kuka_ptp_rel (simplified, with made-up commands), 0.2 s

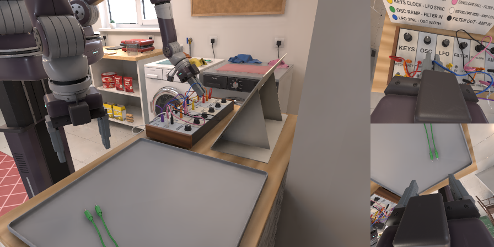R joints 38 44 7 103 1 31 8, 365 -424 1033, -7 7 -100, -74 -68 0, 80. L joints 7 50 28 94 -38 -33 8, 553 176 973, 60 -26 -76, -41 -91 -1, 9. Torso joints 878. Base. Camera 655 -825 1286, -16 89 -42, 99 16 -3

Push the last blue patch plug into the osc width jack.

R: PTP_REL {A1 -0.01, A2 2.45, A3 0.76, A4 -1.38, A5 0.07, A6 -1.72, A7 -0.07}
R: GRIP(40.0)
L: PTP_REL {A1 0.11, A2 2.01, A3 0.24, A4 -1.68, A5 0.38, A6 -0.44, A7 -0.59}
L: GRIP(0.0)
